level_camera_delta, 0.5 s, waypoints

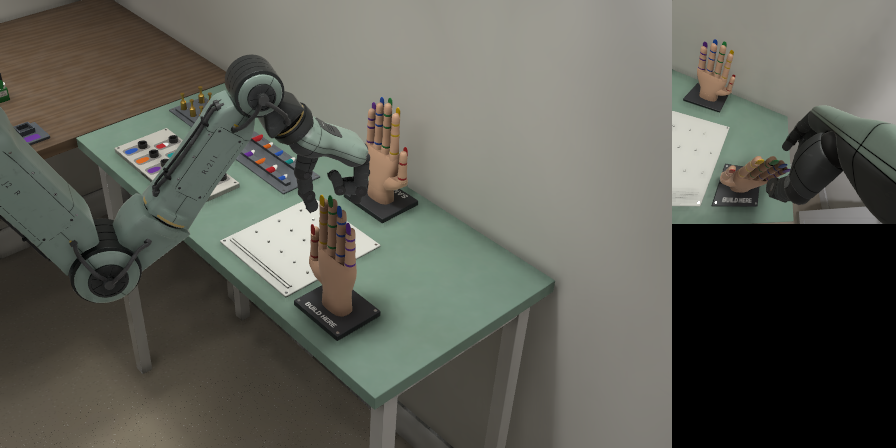R -2 825 1158, 0 100 0, 95 0 31, 34, tips 20 20 149, 20 93 150, 8 52 90, -13 49 80. Base. Camera 1066, 0 60 80, 100 0 0

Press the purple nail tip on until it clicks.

R470470590500500500530t500479500i500521500m500500501r500500500 B500500500
